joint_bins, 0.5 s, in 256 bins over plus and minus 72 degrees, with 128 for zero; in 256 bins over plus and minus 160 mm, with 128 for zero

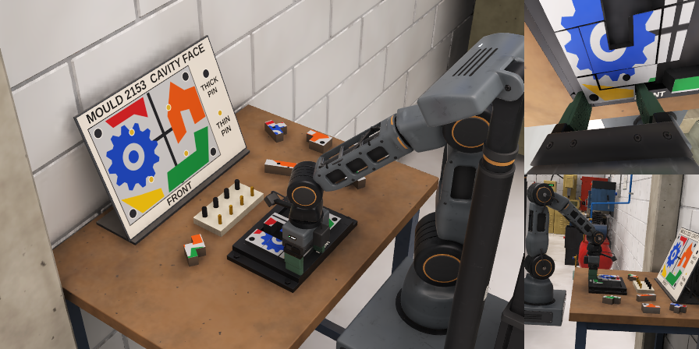R joints -26 -8 138 0 51 25, 306 121 40, 0 0 -100, 1 -100 0, 71. Torso joints 384. Base. Camera -335 1098 1165, 48 -63 -62, -80 -60 -2

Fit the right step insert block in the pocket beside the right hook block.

128 128 116 128 141 134 157 128 128 128 128
